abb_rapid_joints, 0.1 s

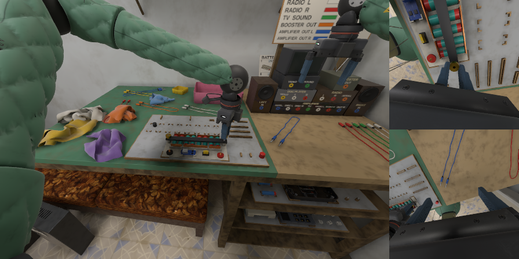R joints 100 52 -70 102 -78 115 -126, 727 -307 1087, 0 0 -100, 0 -100 0, 110. L joints 126 26 -117 118 114 -68 152, 613 -8 894, 0 0 -100, 95 -31 0, 22. Torso joints 455. Base. Camera 148 16 1231, 80 17 -57, 21 -98 0
T_ROB_R: MoveAbsJ [100.0,51.7,-70.1,101.9,-77.6,115.4,-126.0], vmax, fine, tool0;
T_ROB_R: g_MoveTo 110.0;
T_ROB_L: MoveAbsJ [125.6,25.8,-117.2,118.4,114.5,-67.7,152.0], vmax, fine, tool0;
T_ROB_L: g_MoveTo 21.6;
Set_torso [454.6];
Set_base [0.0,0.0,0.0];

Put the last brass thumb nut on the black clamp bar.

T_ROB_L: MoveAbsJ [125.1,25.7,-117.6,118.6,113.8,-67.2,152.4], vmax, fine, tool0;
T_ROB_L: g_MoveTo 0.0;
